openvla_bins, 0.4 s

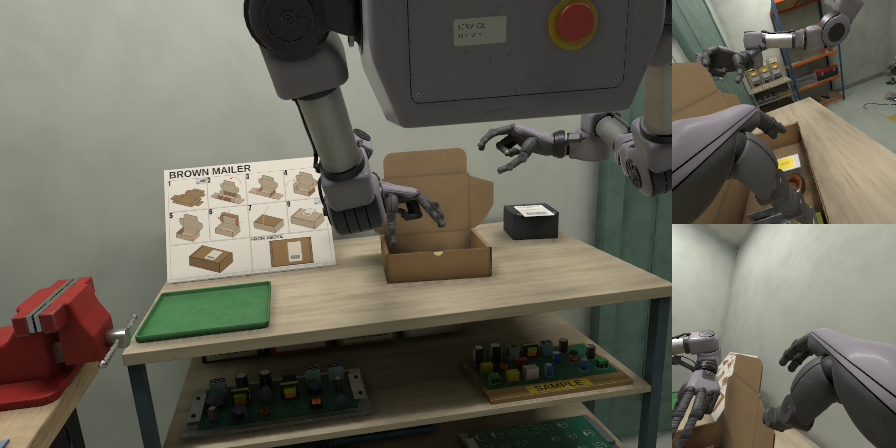R 377 -162 1185, -81 55 17, -46 -79 40, 63, tips 16 7 124, 24 85 125, 5 86 125, -11 40 66, -27 38 59. L 183 16 1112, 36 93 -7, -93 36 -8, 96, tips 15 12 123, 26 -104 125, 5 -106 125, -11 -40 66, -27 -38 60. Base. Camera 1268, -8 -97 -25

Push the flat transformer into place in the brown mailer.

128 128 128 128 128 128 167 128 128 128 128 128 128 128 128 128 128 128 128 128 128 128 130 146 129 121 130 137 255 128 128 128 128 128 128 128 128 128 128 128 128 128 128 128 128 128 128
